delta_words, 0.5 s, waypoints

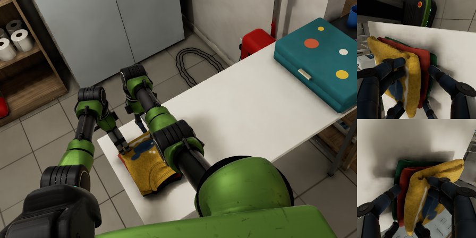R -230 1074 717, 29 79 -54, 63 -58 -51, 46, tips 0 -36 146, 12 27 146, -12 27 146. L -329 1074 659, 36 80 -48, -42 60 68, 39, tips 0 28 146, 12 -28 147, -12 -27 146. Base. Camera 1136, -9 81 58, 99 12 0

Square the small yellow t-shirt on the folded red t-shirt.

R left 7 up 10 away 11 tipaway 2 tipleft 1 close 7t500507499i500500500m500500500 L left 7 up 9 away 11 tipaway 2 tipleft 1 close 1t500500500i500499500m500500500 B500500500
